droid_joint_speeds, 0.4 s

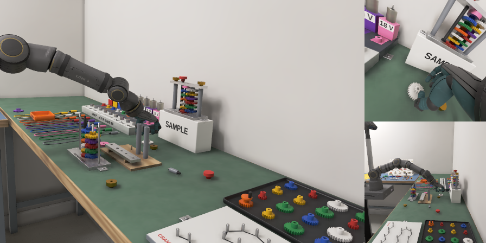R joints -8 60 -32 59 57 29 -15, 715 -53 32, 14 23 -96, 94 -34 5, 16, tips 14 19 90, 14 59 91, 5 37 62. Torso joints 521. Base. Camera 124 -975 333, 61 76 -22, 78 -62 7

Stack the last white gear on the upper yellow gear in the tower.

[0.33, 0.18, 0.34, -0.38, 0.06, 0.26, -0.60, 0.81, 0.000, 0.000, 0.000, 0.000, 0.000, 0.000, 0.000, 0.000, 0.000, 0.000, 0.000, 0.000, 0.000]
